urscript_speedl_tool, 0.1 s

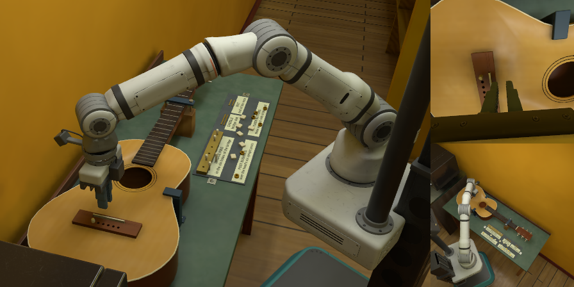R -202 798 819, 0 100 -1, 25 1 97, 13. Base. Camera 940, 3 61 79, 100 -5 0

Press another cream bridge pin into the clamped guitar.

speedl(in_tool([-0.069, 0.230, 0.001, 0.00, 0.00, 0.00]), a=5)
rq_move(213)
set_base([0.000, 0.000, 0.00])
